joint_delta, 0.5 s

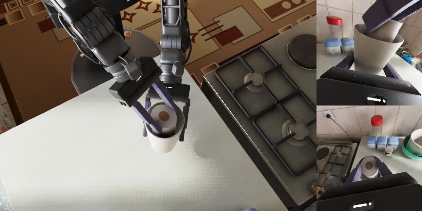R joints -19 26 -13 93 -6 22 -13, 701 -110 309, 65 24 -72, 35 -94 0, 56. L joints -30 54 -17 96 -31 -32 15, 707 -115 194, 73 -58 -36, -62 -79 0, 90. Torso joints 583. Camera 901 -243 936, -34 20 -92, 51 86 0

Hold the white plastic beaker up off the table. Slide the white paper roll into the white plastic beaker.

R494487498502497512503526 L509533499490513476488496
